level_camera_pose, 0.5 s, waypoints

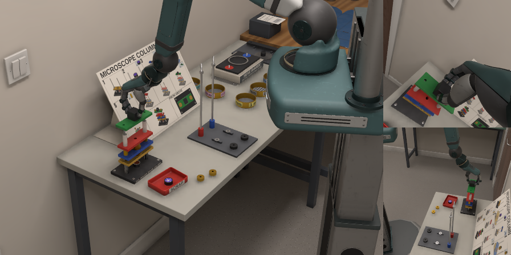R -181 999 1708, -2 100 0, -81 -2 59, 27, tips 16 26 124, 24 67 125, 6 67 125. Base. Camera 1220, 0 53 85, 100 0 0
R455750677498600500419498559027t500500500i500500500m500500500 B500500500

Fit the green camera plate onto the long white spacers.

R455751677498600500419498559012t502520494i498490498m500491497
